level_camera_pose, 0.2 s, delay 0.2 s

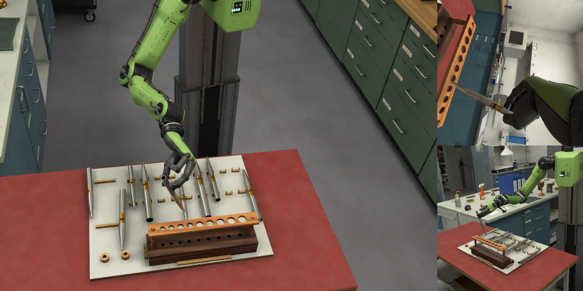R -69 965 872, -39 39 -83, 84 -22 -50, 9, tips 15 34 124, 23 57 125, 7 58 125, -10 36 63. Base. Camera 2167, 4 68 73, 100 -6 0
R483741468461539417584478450009t500500500i500500500m500500500r500500500 B500500500

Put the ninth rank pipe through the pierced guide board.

R480741465462520410591492460000t502520493i498490496m499490496r500501499
